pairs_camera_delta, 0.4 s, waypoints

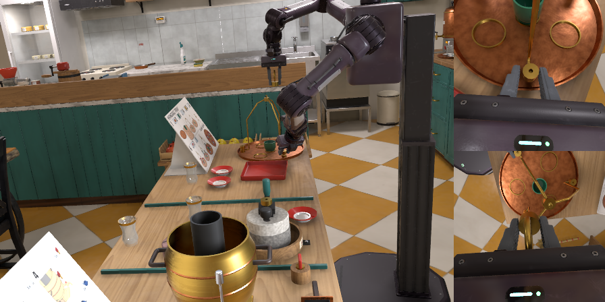R 219 -313 1987, 9 95 30, -99 4 16, 32. L 256 2 1949, -14 49 86, 95 -18 26, 29. Base. Camera 651, -10 -95 -30

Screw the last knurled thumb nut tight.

R: position x=+0 y=+0 z=+1 rotation rx=-0.1 ry=+0.0 rz=+0.0 grip=-10 | L: position x=+4 y=+0 z=+2 rotation rx=-2.7 ry=-26.1 rz=-7.9 grip=-13 | base forward=+0 left=+0 turn_left=+0.0
